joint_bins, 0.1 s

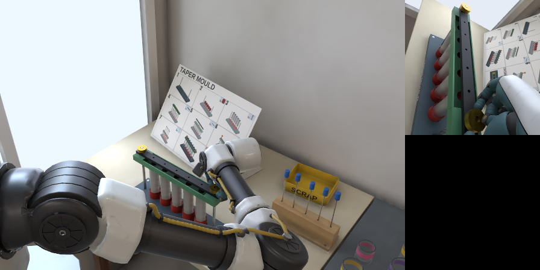R joints -8 63 105 64 -53 -5, 429 -452 951, -1 -1 -100, 95 30 -1, 17, tips 17 25 106, 17 69 107, 6 43 73, -10 40 64, -21 40 57. Torso joints 431. Base. Camera -426 -314 1729, 82 -10 -56, -11 -99 1

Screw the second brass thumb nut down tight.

142 122 116 143 108 91 45 128 128 128 128 128 128 128 128 128 128 128 128 128 128 128 128 128 128 128
